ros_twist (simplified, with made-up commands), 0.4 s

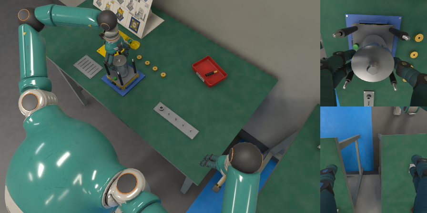R 322 -427 203, 1 1 -100, 0 100 1, 126, tips 0 -75 146, 12 74 147, -12 74 147. L 470 210 129, -1 -2 -100, 100 -3 -1, 60, tips 0 39 145, 12 -38 146, -12 -38 146. Base. Camera 97 -376 968, 33 31 -89, 65 -76 -2

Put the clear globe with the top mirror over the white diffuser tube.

right_twist: {linear: {x: 0.000, y: 0.000, z: 0.000}, angular: {x: 0.00, y: 0.00, z: 0.00}}
right_gripper: {position: 0.126}
right_thumb: {thumb_x: 0.000, thumb_y: 0.000, thumb_z: 0.000}
right_index: {index_x: 0.000, index_y: 0.000, index_z: 0.000}
right_middle: {middle_x: 0.000, middle_y: 0.000, middle_z: 0.000}
left_twist: {linear: {x: -0.002, y: -0.001, z: -0.019}, angular: {x: 0.00, y: 0.00, z: 0.00}}
left_gripper: {position: 0.045}
left_thumb: {thumb_x: 0.000, thumb_y: 0.000, thumb_z: 0.000}
left_index: {index_x: 0.000, index_y: 0.000, index_z: 0.000}
left_middle: {middle_x: 0.000, middle_y: 0.000, middle_z: 0.000}
cmd_vel: {linear: {x: 0.000, y: 0.000}, angular: {z: 0.000}}
